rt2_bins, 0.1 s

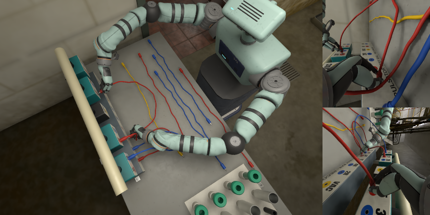R 767 -154 204, 66 8 -75, 0 99 10, 2, tips 12 28 104, 15 49 105, 6 38 53. L 752 67 54, 66 -7 -75, 0 100 -10, 2, tips 12 -30 104, 13 -51 105, 6 -38 53. Base. Camera 690 280 912, -15 -30 -94, -87 50 -2

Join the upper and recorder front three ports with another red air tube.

0 128 128 128 128 128 128 255 128 128 128 128 128 128 128 128 128 129 128 128 128 128 128 254 128 128 128 128 128 128 128 128 128 128 128 128
